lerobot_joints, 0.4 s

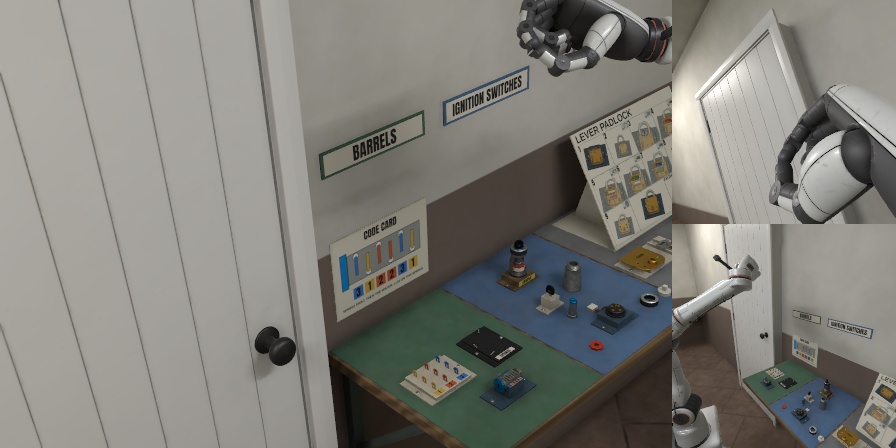R joints 17 -10 70 67 99 -41, 412 191 733, -14 96 -23, 75 26 60, 0, tips 24 57 155, 26 74 157, 10 62 96, -14 59 86, -30 57 77. Torso joints 338. Base. Camera -526 939 1144, 79 -36 -49, -45 -89 -8
{"j1.pos": 17.2, "j2.pos": -9.8, "j3.pos": 70.0, "j4.pos": 67.1, "j5.pos": 98.8, "j6.pos": -40.6, "grip.pos": 0, "thumb_x.pos": 23.9, "thumb_y.pos": 56.6, "thumb_z.pos": 154.7, "index_x.pos": 26.5, "index_y.pos": 74.2, "index_z.pos": 157.1, "middle_x.pos": 9.6, "middle_y.pos": 62.0, "middle_z.pos": 96.2, "ring_x.pos": -13.7, "ring_y.pos": 58.6, "ring_z.pos": 85.5, "little_x.pos": -30.3, "little_y.pos": 57.3, "little_z.pos": 77.5, "t1.pos": 337.8, "forward.pos": 0.0, "left.pos": 0.0, "turn_left.pos": 0.0}

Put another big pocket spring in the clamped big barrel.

{"j1.pos": 16.7, "j2.pos": -7.3, "j3.pos": 72.9, "j4.pos": 77.1, "j5.pos": 103.4, "j6.pos": -61.7, "grip.pos": 0, "thumb_x.pos": 24.2, "thumb_y.pos": 58.2, "thumb_z.pos": 153.6, "index_x.pos": 27.5, "index_y.pos": 71.5, "index_z.pos": 155.3, "middle_x.pos": 9.5, "middle_y.pos": 61.9, "middle_z.pos": 96.1, "ring_x.pos": -13.8, "ring_y.pos": 58.8, "ring_z.pos": 85.3, "little_x.pos": -30.4, "little_y.pos": 57.2, "little_z.pos": 77.3, "t1.pos": 337.8, "forward.pos": 0.0, "left.pos": -0.1, "turn_left.pos": 0.0}
